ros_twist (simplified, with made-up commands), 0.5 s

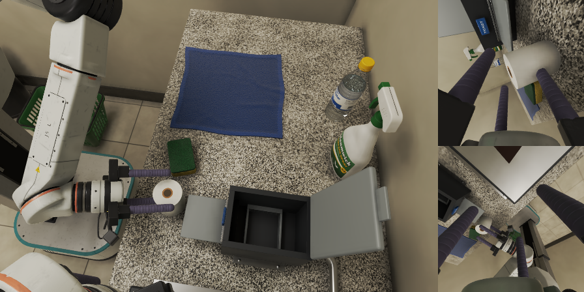R 608 -369 200, 0 0 -100, 0 -100 0, 116. L 586 -134 37, 90 30 -33, -31 -10 -95, 78. Camera 733 -330 677, -6 46 -88, 99 15 1

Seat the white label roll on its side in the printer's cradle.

right_twist: {linear: {x: 0.000, y: 0.000, z: 0.000}, angular: {x: 0.00, y: 0.00, z: 0.00}}
right_gripper: {position: 0.116}
left_twist: {linear: {x: -0.003, y: 0.000, z: 0.022}, angular: {x: 0.00, y: 0.00, z: 0.00}}
left_gripper: {position: 0.063}
